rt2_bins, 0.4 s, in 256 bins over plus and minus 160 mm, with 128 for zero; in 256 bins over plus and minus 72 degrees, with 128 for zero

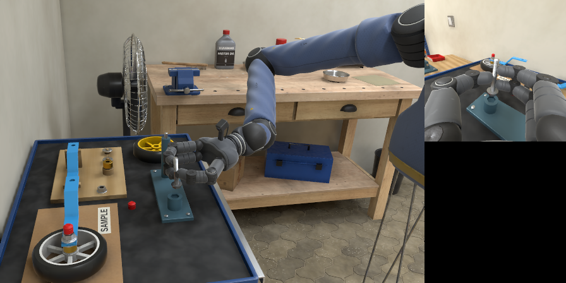R 742 -133 99, 87 49 -5, 49 -87 6, 4, tips 0 -15 158, 15 12 159, -15 11 160. Camera 910 667 531, -27 -87 -40, -96 28 5

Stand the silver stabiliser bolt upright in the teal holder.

0 127 128 121 130 122 116 255 128 128 128 128 128 128 128 128 128
